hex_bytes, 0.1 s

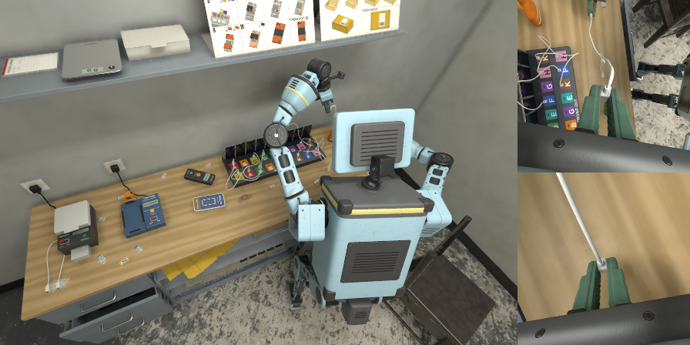R 682 1180 1041, -43 90 -6, -17 -1 99, 10. L 355 713 939, 42 91 2, 7 -1 -100, 10. Base. Camera 2036, 5 78 62, 100 -6 0

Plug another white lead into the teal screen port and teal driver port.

7D88087EE8157FB7E1FFF8048007FA800800800FFF800800800
